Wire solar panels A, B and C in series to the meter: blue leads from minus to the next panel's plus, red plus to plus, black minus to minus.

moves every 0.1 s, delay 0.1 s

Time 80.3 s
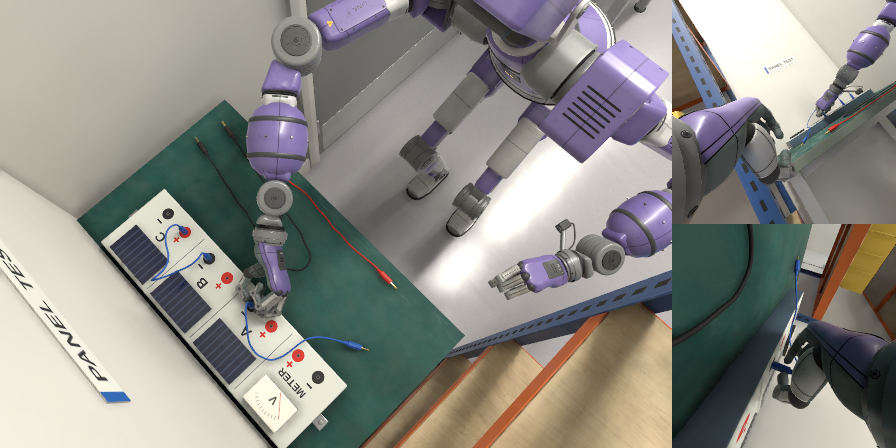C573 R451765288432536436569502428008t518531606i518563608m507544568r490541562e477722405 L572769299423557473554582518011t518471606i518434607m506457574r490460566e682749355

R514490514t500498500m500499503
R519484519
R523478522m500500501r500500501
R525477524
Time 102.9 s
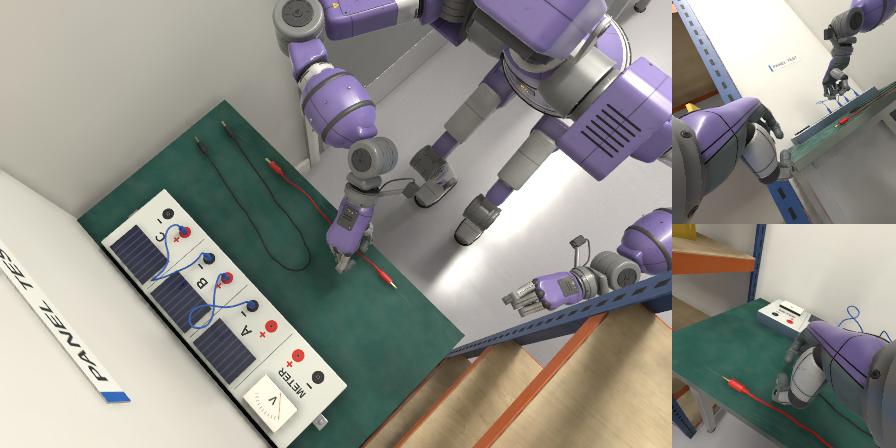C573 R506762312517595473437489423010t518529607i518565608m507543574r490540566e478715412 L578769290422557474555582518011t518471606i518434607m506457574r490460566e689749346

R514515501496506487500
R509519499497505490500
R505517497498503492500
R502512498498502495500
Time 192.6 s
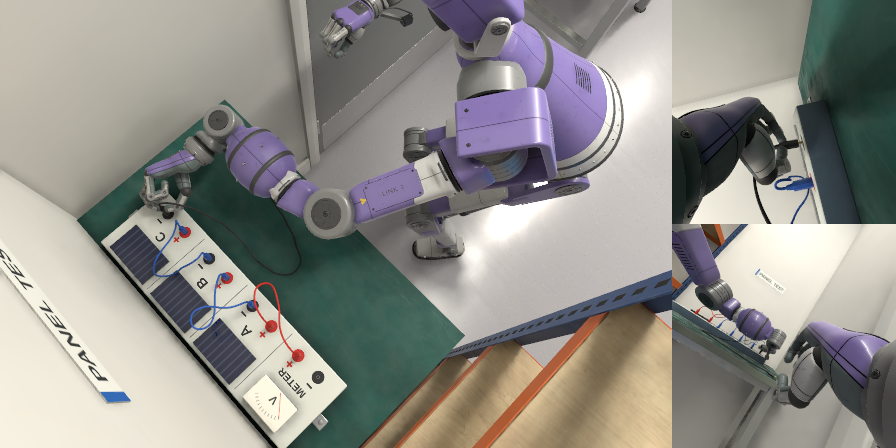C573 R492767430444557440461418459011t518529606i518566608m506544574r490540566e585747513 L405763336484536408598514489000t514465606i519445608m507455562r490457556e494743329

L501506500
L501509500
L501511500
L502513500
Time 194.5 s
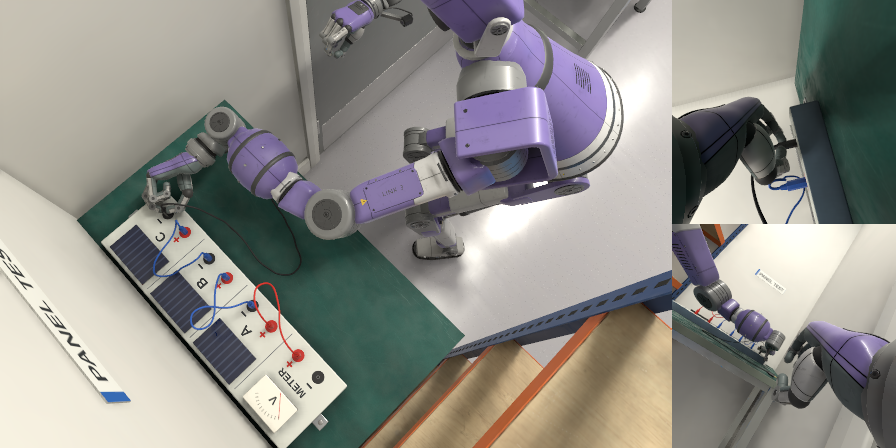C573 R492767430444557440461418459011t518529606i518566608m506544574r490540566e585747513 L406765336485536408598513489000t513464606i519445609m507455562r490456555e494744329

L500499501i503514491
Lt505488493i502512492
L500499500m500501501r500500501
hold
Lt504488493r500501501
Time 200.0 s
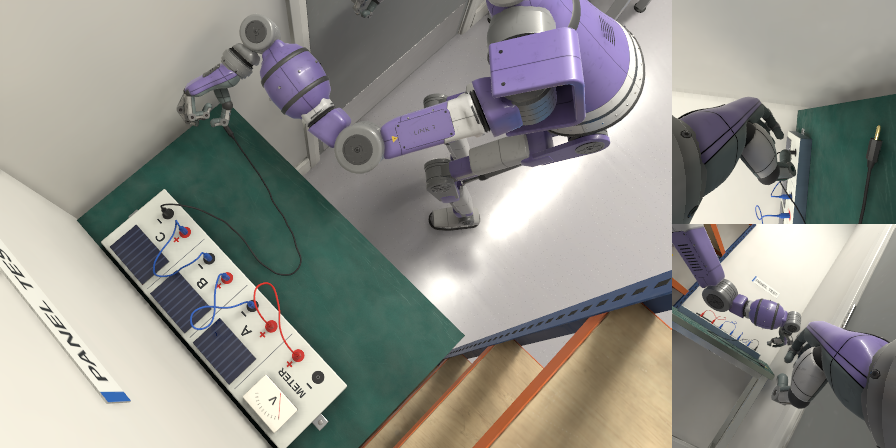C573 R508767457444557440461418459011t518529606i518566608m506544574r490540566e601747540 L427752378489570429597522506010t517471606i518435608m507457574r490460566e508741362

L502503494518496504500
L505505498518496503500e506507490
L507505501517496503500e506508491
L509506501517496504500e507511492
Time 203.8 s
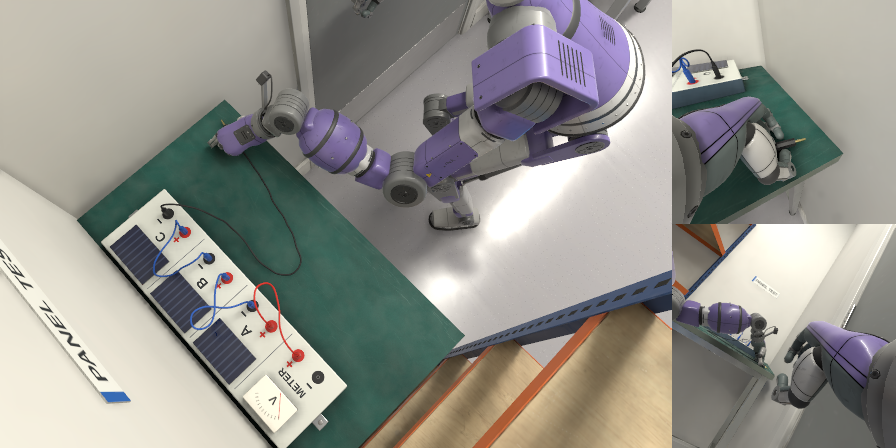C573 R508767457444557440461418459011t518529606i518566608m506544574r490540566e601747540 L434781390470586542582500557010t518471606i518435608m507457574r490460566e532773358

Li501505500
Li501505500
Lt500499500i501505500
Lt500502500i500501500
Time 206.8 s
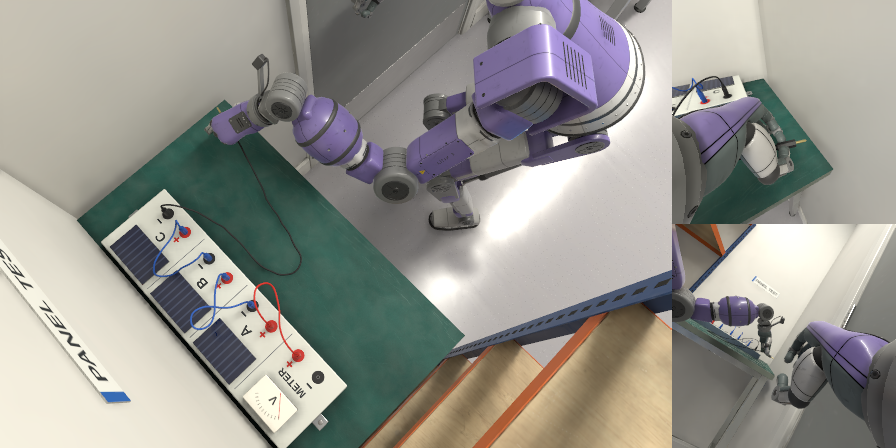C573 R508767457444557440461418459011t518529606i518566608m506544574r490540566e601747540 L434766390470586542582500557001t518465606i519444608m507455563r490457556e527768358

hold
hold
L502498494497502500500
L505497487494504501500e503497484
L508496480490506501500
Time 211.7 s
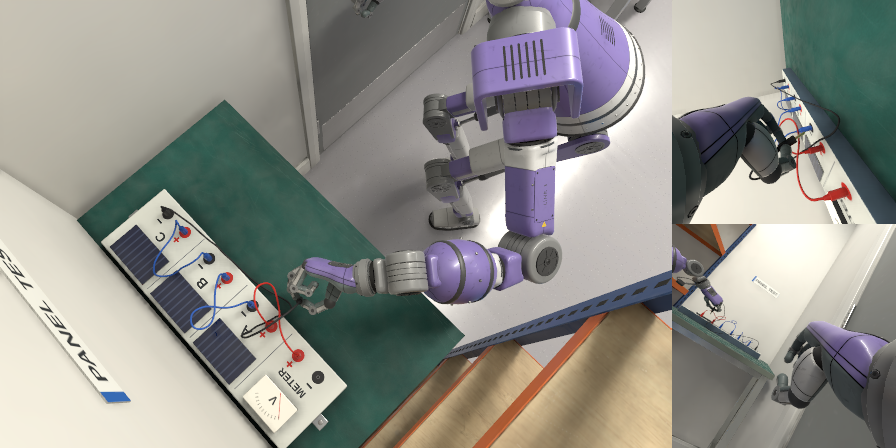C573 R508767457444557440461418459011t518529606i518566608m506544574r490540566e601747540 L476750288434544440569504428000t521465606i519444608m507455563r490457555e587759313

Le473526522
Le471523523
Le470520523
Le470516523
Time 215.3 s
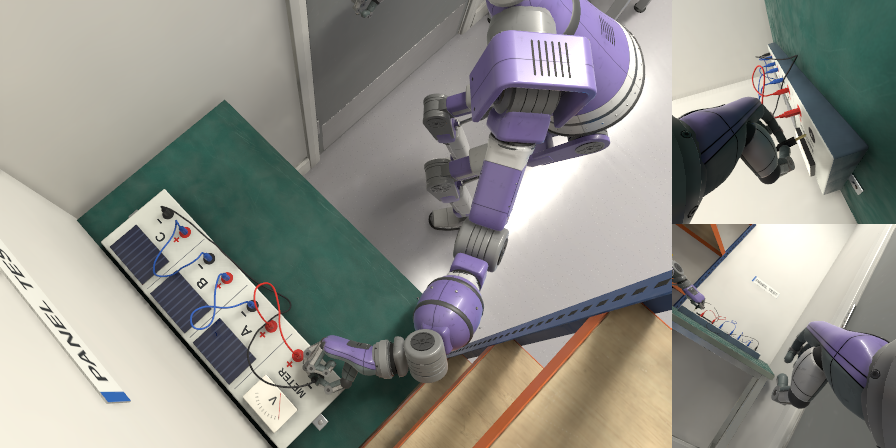C573 R508767457444557440461418459011t518529606i518566608m506544574r490540566e601747540 L482759253431537438569505427000t519465606i519444608m507455563r490456555e568767320

L500500500
hold
hold
hold
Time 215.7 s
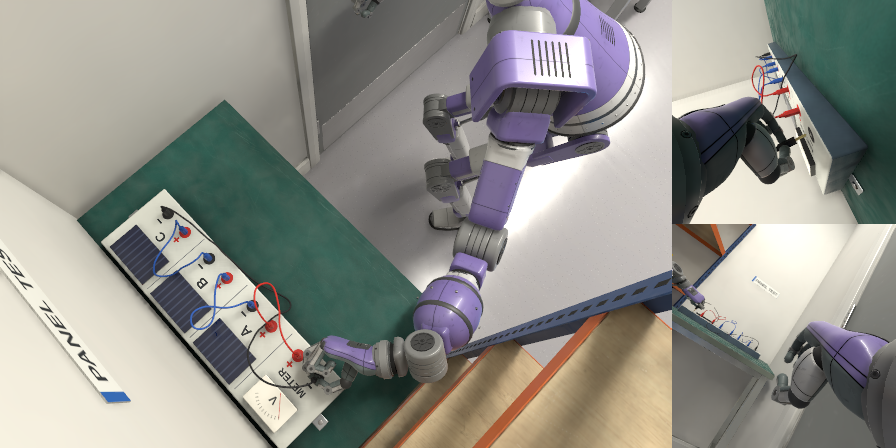C573 R508767457444557440461418459011t518529606i518566608m506544574r490540566e601747540 L482759253431536438568506427000t519465606i519444608m507455563r490456555e568767320

L500500500499500498500
L500500500496500496500
L500501501495500496500
L500503501497500497500
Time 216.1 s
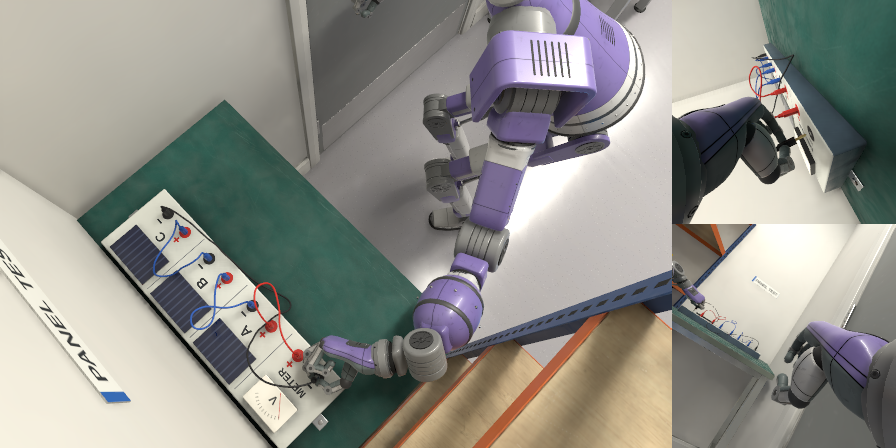C573 R508767457444557440461418459011t518529606i518566608m506544574r490540566e601747540 L482759253432536436569500427000t519465606i519444608m507455563r490456555e568767320

L501504500498500498500
L501505500
L501505501
L501504502e498504504
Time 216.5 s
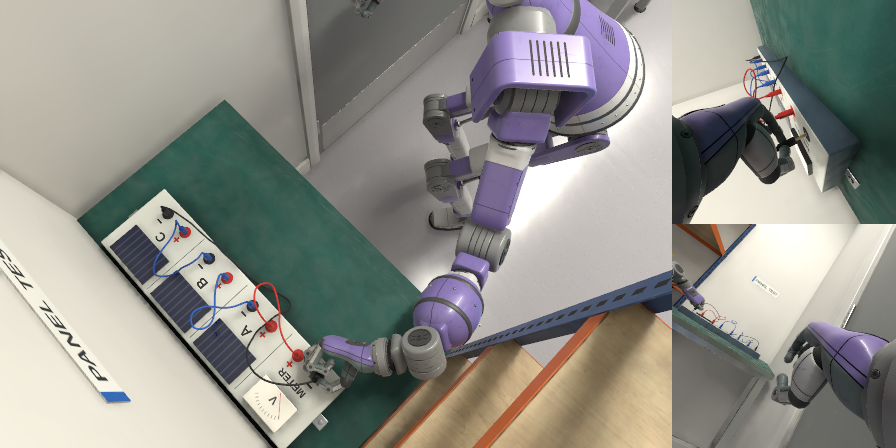C573 R508767457444557440461418459011t518529606i518566608m506544574r490540566e601747540 L483761253433536435569497427000t519465606i519444608m507455563r490456555e569767320

L502503502
L502504502
L502506502
L501506501t502486492i503513491
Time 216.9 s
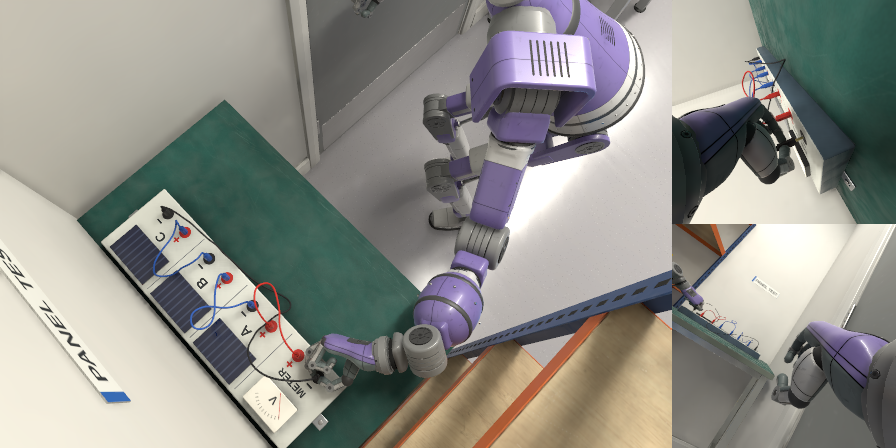C573 R508767457444557440461418459011t518529606i518566608m506544574r490540566e601747540 L483762254433535435569497427000t519465606i519444608m507455563r490456555e569769321

L500506500t502483490i503516489
L500506500t503481488i504518487
Lt503479486i505520485
Lt504477485i505521483
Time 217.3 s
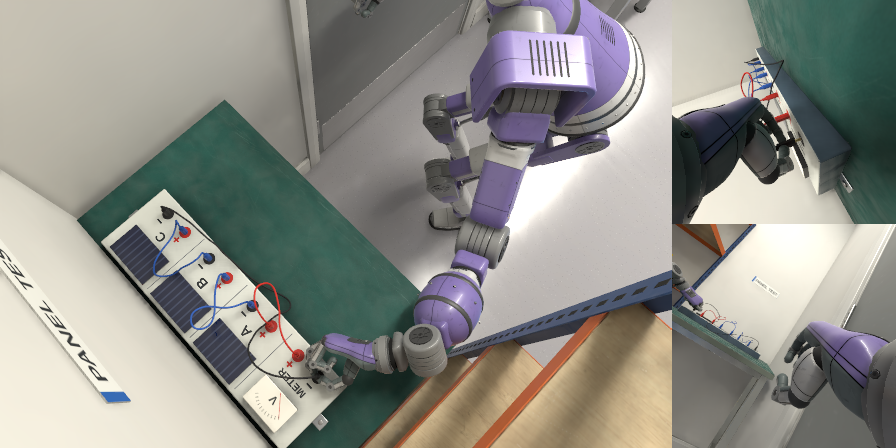C573 R508767457444557440461418459011t518529606i518566608m506544574r490540566e601747540 L483763254433535435569497427000t518465606i519444608m507455563r490456555e569769322

Lt504476484i506522482
hold
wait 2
L501503500
L501507500
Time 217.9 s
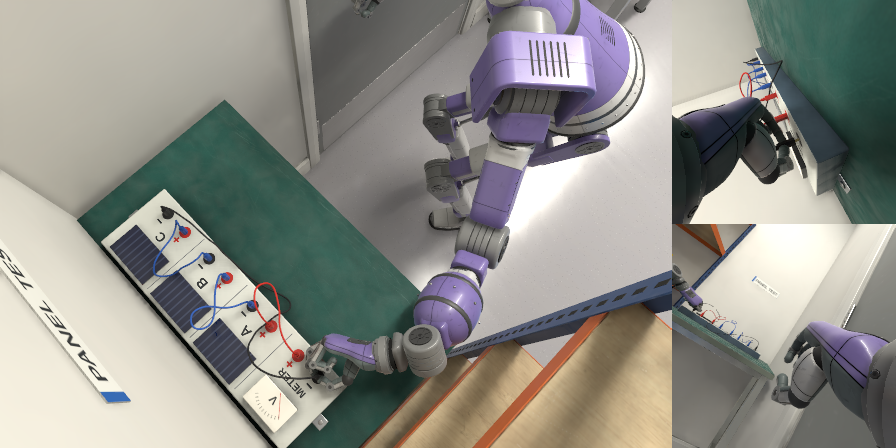C573 R508767457444557440461418459011t518529606i518566608m506544574r490540566e601747540 L483764254433536435569497427000t518464606i519444608m507455563r490456555e569769322

L501510500
L501512500
L501514499
L502515499
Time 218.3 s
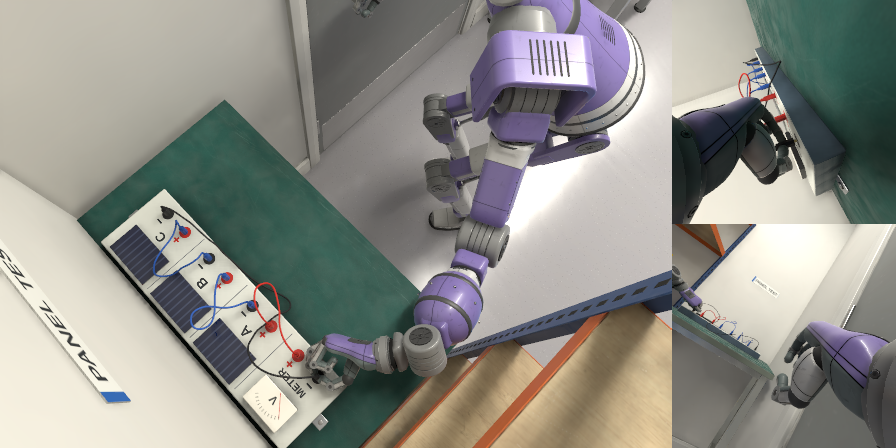C573 R508767457444557440461418459011t518529606i518566608m506544574r490540566e601747540 L484765254432535435569497427000t516464606i518444608m507455563r490456555e570770322

L502514499
L501511499
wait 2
L501507499
L501503500
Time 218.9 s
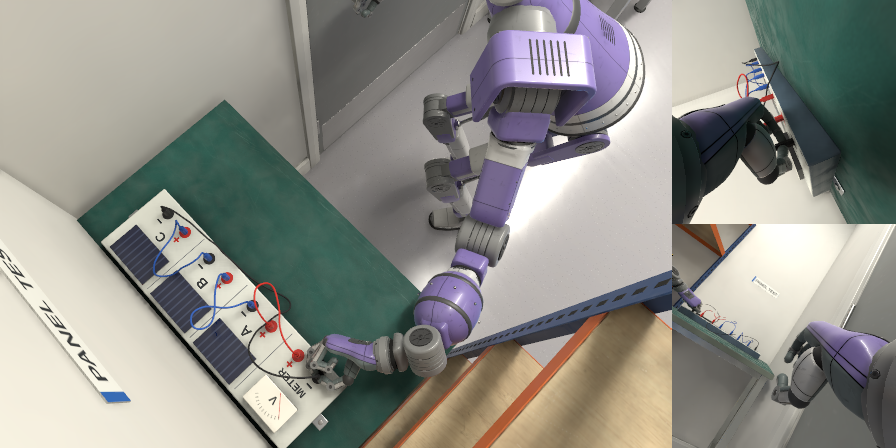C573 R508767457443557440461418459011t518529606i518566608m506544574r490540566e601747540 L484766254432535435569498427000t516464606i518444608m507455563r490456555e570770323

L500500500
L500498500500500499500
hold
L501498500
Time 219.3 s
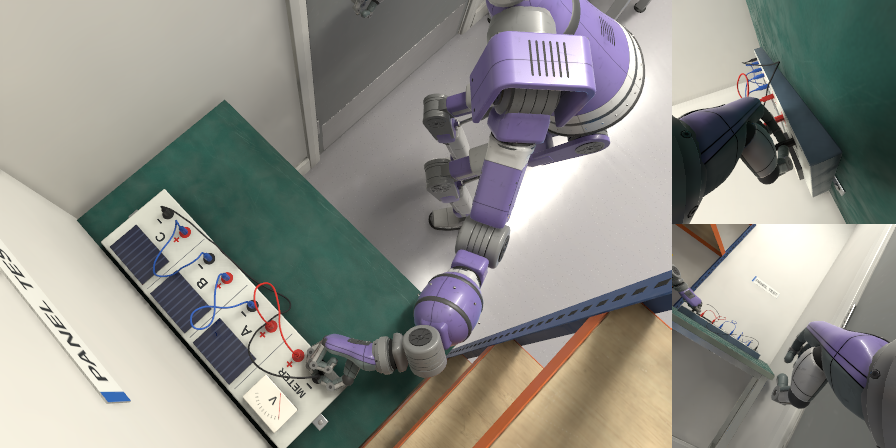C573 R508767457444557440461418459011t518529606i518566608m506544574r490540566e601747540 L484766254433536435569497427000t517464606i518444608m507455563r490456555e570770322

hold
hold
Lt503476483
L501498500
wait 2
Lt502487493i503513492
Lt500501500i500501500
Li500499500
L500498500t500502500i500498500
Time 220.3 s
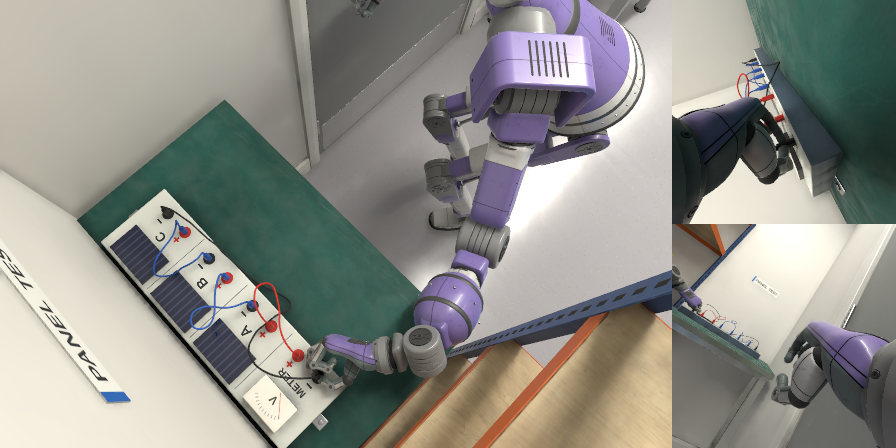C573 R508767457444557440461418459011t518529606i518566608m506544574r490540566e601747540 L484765254433536435569497427000t518464606i518444609m507455563r490456555e570770322

Lt500502499i500498499
Lt500503500i500498500
Lt500504500i499495499m500501504r500502504
Lt500502500m500502507r500501505
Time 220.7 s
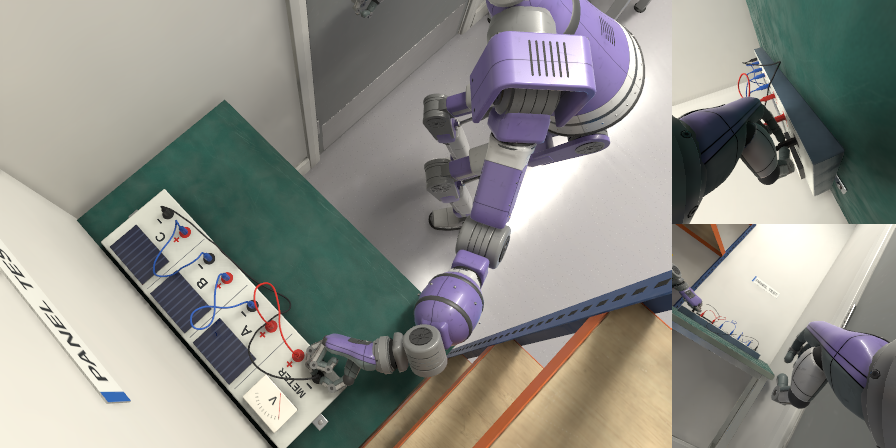C573 R508767457444557440461418459011t518529606i518566608m506544574r490540566e601747540 L484765254433536435569497427004t518467606i518441608m507455563r490456555e570770322

Lt499500500i500498499m500502508r500501505
Lt500499500m499500506r500501506
L504498503t500502500i500498500m499499505
L510494510r500502504
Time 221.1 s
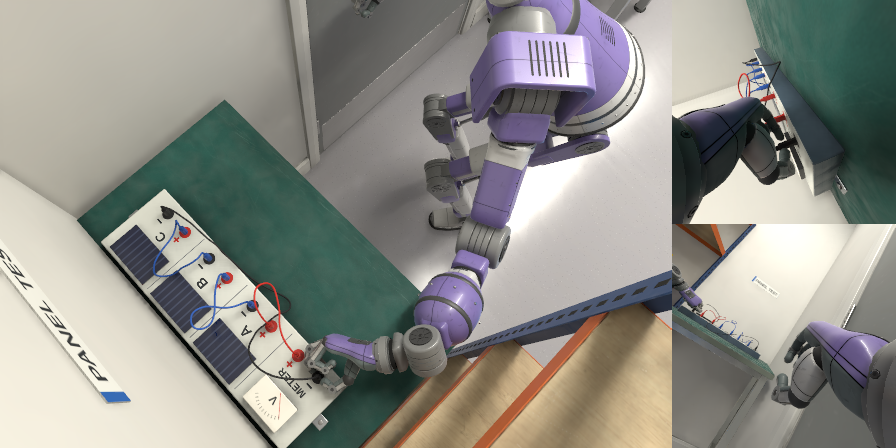C573 R508767457444557440461418459011t518529606i518566608m506544574r490540566e601747540 L484765254433536435569497427007t517469606i518437608m507457571r490458561e570770322

L517487517r500501502
L522480523
L524477530r500500501e516511512
L522480539e515513517
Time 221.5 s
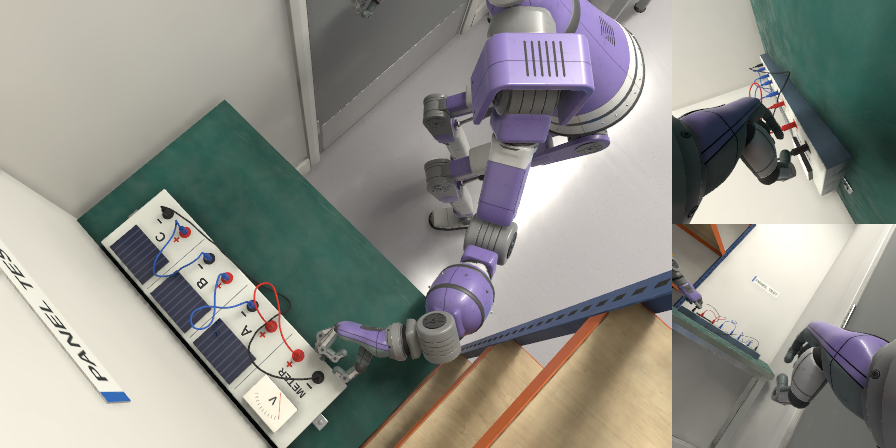C573 R508767457444557440461418459011t518529606i518566608m506544574r490540566e601747540 L491759261433536435569497427011t517471606i518435608m506456574r490460565e576773325

L519486546e515515521
L516492550e515517525
L514496551e514516527
L513497551e514515527
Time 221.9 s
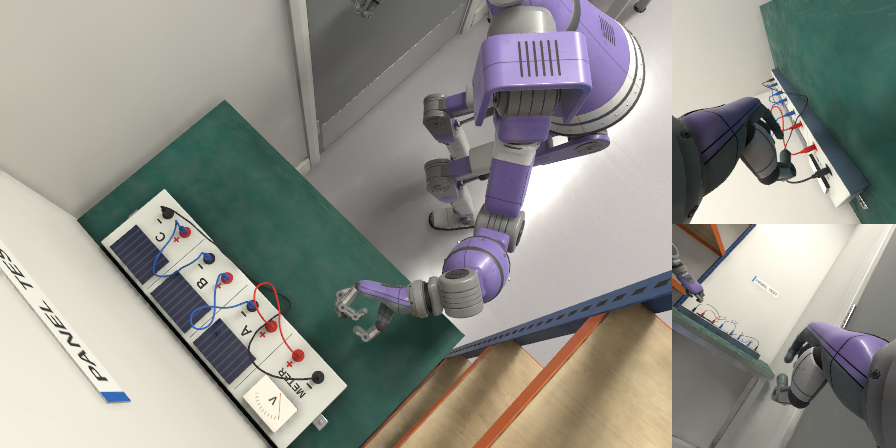C573 R508767457444557440461418459011t518529606i518566608m506544574r490540566e601747540 L500753280433536435569497428011t518471606i518435608m506456574r490460566e582779334

L512498546e512512524
L509498537e509509520
L506499525e505505513
L503499515
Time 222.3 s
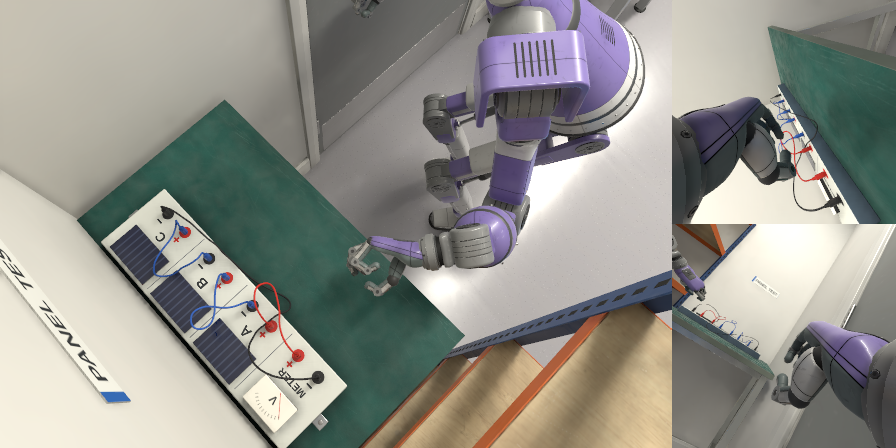C573 R508767457444557440461418459011t518529606i518566608m506544574r490540566e601747540 L505751299433536435569497428011t518471606i518435608m506456574r490460566e588785344

L501500506
hold
L500500500
hold
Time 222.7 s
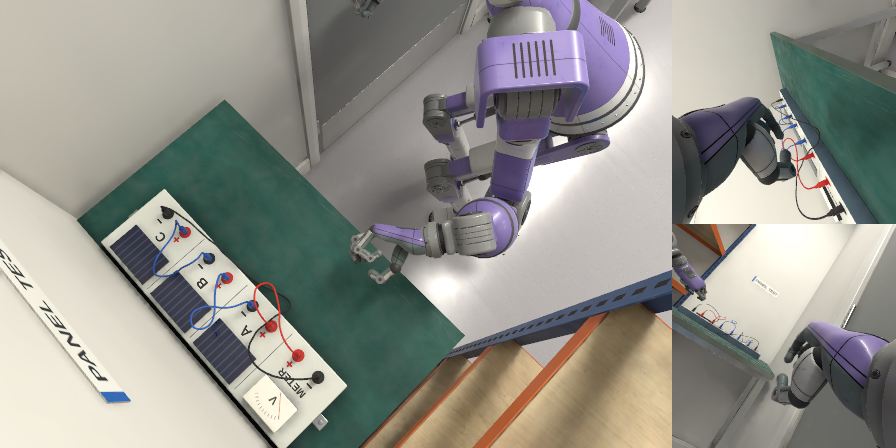C573 R508767457444557440461418459011t518529606i518566608m506544574r490540566e601747540 L506751303433536435569497427011t518471606i518435608m506456574r490460566e589786346

hold
hold
hold
hold
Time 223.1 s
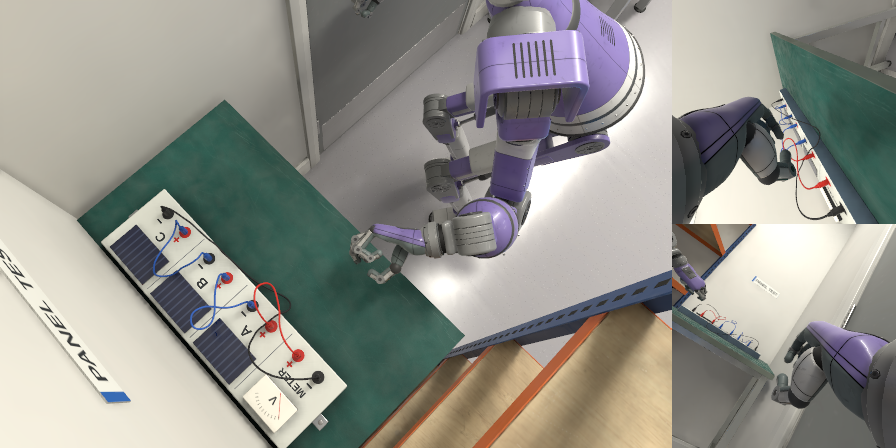C573 R508767457444557440461418459011t518529606i518566608m506544574r490540566e601747540 L506751303433536435569497427011t518471606i518435608m506456574r490460566e589785346

hold
hold
hold
hold
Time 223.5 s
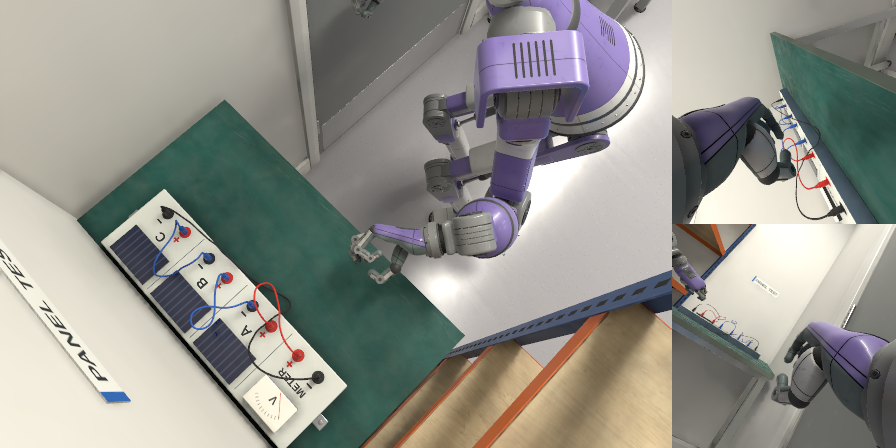C573 R508767457444557440461418459011t518529606i518566608m506544574r490540566e601747540 L506751303433536435569497427011t518471606i518435608m506456574r490460566e589785346

done
